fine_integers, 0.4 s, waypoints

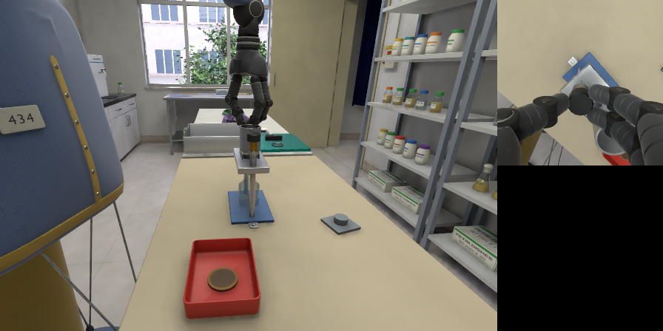R 460 319 237, 0 0 -100, 90 -44 0, 21, tips 0 -24 176, 15 19 177, -15 20 177. Base. Camera 626 -398 368, -20 92 -34, 97 22 2
46042,31864,23748,26656,16624,-44,2072,0,-2394,17578,1517,1894,17668,-1517,1962,17671,0,0,0

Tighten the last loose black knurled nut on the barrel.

46130,31879,23849,31076,4378,59,510,0,100,16514,1517,230,16973,-1517,198,16964,2,-6,-3
